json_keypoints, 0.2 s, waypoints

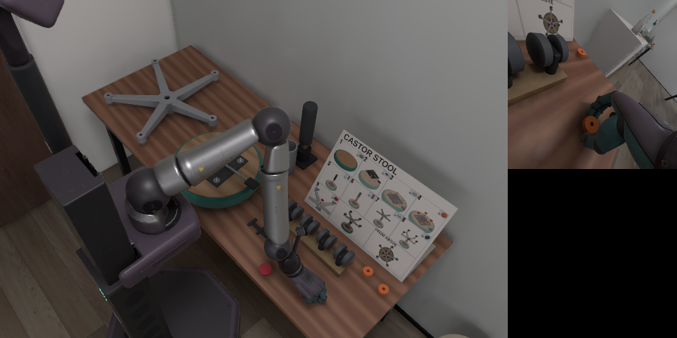R 320 -371 17, 0 0 -100, 33 -94 0, 36, tips 15 21 124, 24 73 125, 6 72 125, -10 40 66, -22 39 60. Base. Camera -192 -673 1307, 43 47 -77, 74 -67 1
{"arm": {"points": [320.9, -371.6, 137.3, 311.0, -344.7, 17.4, 329.7, -397.8, 17.2], "thumb": [15.3, 21.4, 124.3], "index": [24.0, 73.2, 125.0], "middle": [6.2, 72.2, 125.3], "ring": [-10.2, 40.0, 66.1], "little": [-21.7, 38.7, 59.6]}, "base": [0.0, 0.0, 0.000]}

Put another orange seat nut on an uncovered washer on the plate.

{"arm": {"points": [320.9, -371.6, 137.3, 312.2, -348.1, 17.4, 328.5, -394.5, 17.2], "thumb": [15.3, 25.3, 124.3], "index": [24.0, 69.2, 125.0], "middle": [6.2, 67.3, 125.3], "ring": [-10.3, 40.0, 66.0], "little": [-21.4, 38.6, 59.6]}}
